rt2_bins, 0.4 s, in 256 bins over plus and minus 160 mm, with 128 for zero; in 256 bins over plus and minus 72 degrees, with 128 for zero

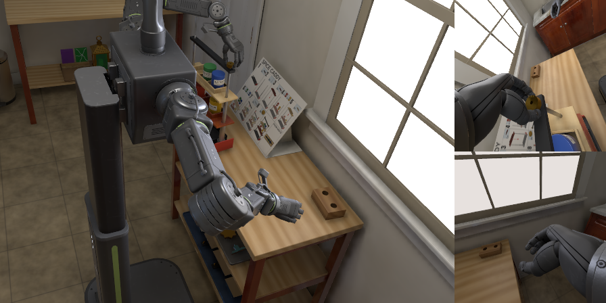R 371 -330 302, 46 54 -71, 77 -64 0, 24, tips 13 21 104, 18 58 106, 3 58 105, -11 58 103, -23 60 91. L 455 311 421, -1 1 -100, -48 88 1, 22, tips 13 -23 104, 18 -59 106, 3 -56 105, -11 -51 102, -23 -53 92. Base. Camera -264 -1059 1240, 38 68 -63, 91 -40 11

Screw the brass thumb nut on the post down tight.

0 128 128 128 128 128 128 179 128 128 128 128 128 128 128 128 128 128 128 128 128 128 128 128 128 128 127 128 83 232 128 129 129 128 128 128 128 128 128 128 128 128 128 128 128 128 128 128
